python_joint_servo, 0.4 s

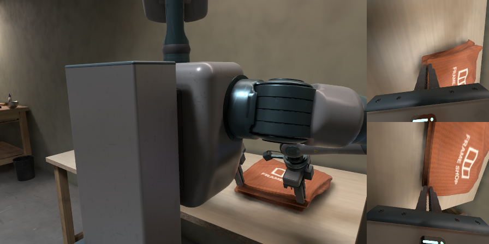R joints 78 43 -106 143 -143 89 15, 480 -180 60, 48 0 -88, 88 -1 48, 7. L joints 87 19 -113 135 45 -90 33, 481 51 61, 48 0 -88, 88 0 48, 6. Torso joints 707. Base. Camera -419 -406 503, 76 62 -19, 63 -78 -3
right.servo_j([1.368, 0.755, -1.858, 2.493, -2.495, 1.558, 0.263])
right.gripper.move(0.007)
left.servo_j([1.512, 0.325, -1.979, 2.352, 0.785, -1.577, 0.569])
left.gripper.move(0.006)
torso.move(0.707)
base.move(0.000, 0.000, 0.000)

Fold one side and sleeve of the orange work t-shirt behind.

right.servo_j([1.387, 0.763, -1.848, 2.491, -2.455, 1.543, 0.242])
right.gripper.move(0.005)
left.servo_j([1.526, 0.330, -1.964, 2.347, 0.826, -1.564, 0.551])
left.gripper.move(0.001)
